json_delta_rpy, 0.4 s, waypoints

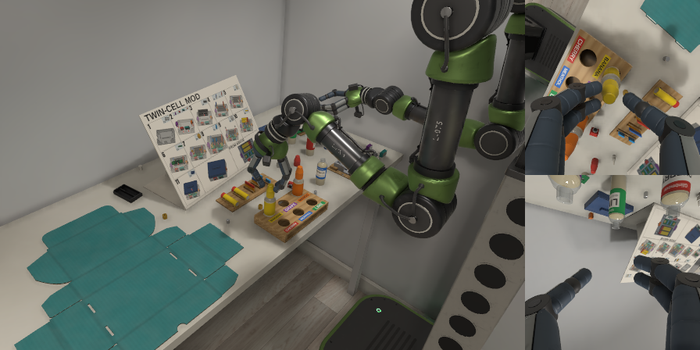R 576 -190 995, 80 49 -35, -56 81 -15, 50, tips 0 -34 145, 12 33 146, -12 33 147. L 416 267 951, -4 1 -100, 87 49 -2, 24, tips 0 21 145, 12 -20 146, -12 -21 146. Base. Camera -121 891 1545, 55 -61 -57, -73 -69 3

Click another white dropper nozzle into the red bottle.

{"right": {"position": {"x": -41.1, "y": 43.7, "z": -30.0}, "rotation": {"roll": 4.0, "pitch": 7.5, "yaw": 13.4}, "grip": 0.39, "thumb": {"thumb_x": 0.0, "thumb_y": 0.5, "thumb_z": -0.5}, "index": {"index_x": 0.0, "index_y": 0.1, "index_z": -0.1}, "middle": {"middle_x": 0.0, "middle_y": 0.4, "middle_z": -0.1}}, "left": {"position": {"x": 13.9, "y": -7.5, "z": 30.0}, "rotation": {"roll": -0.1, "pitch": 0.0, "yaw": -1.0}, "grip": 0.21, "thumb": {"thumb_x": 0.0, "thumb_y": 1.5, "thumb_z": 0.0}, "index": {"index_x": 0.0, "index_y": -0.4, "index_z": 0.0}, "middle": {"middle_x": 0.0, "middle_y": 1.0, "middle_z": -0.1}}, "base": {"forward": -0.1, "left": -0.5, "turn_left": 0.0}}
